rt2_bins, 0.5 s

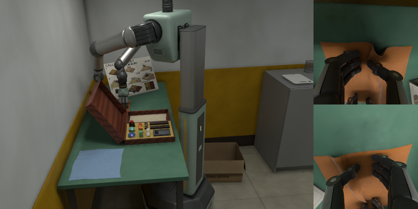R 432 16 18, 0 1 -100, -53 85 1, 28, tips 0 -22 144, 23 23 146, 0 23 146, -23 23 146. L 574 103 17, -1 1 -100, 53 -85 -1, 12, tips 0 12 140, 23 -22 145, 0 -18 144, -23 -17 144. Base. Camera -717 1428 858, 47 -77 -42, -86 -51 -4

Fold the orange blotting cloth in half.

0 128 128 129 128 128 128 176 128 126 128 128 130 128 128 128 128 128 128 128 128 128 129 129 128 128 220 128 130 129 128 128 129 128 127 129 128 128 130 128 128 128
